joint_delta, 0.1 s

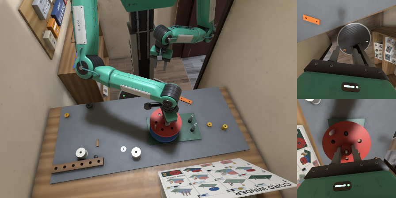R joints 38 13 -61 82 -141 92 142, 552 -27 132, 1 0 -100, -100 -4 -1, 33. L joints 3 16 -62 127 11 -114 33, 245 29 182, 0 0 -100, -55 -83 0, 44. Torso joints 846. Base. Camera 878 -198 851, -54 14 -83, 24 97 0

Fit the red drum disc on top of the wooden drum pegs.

R498498498492497494498487 B500500500
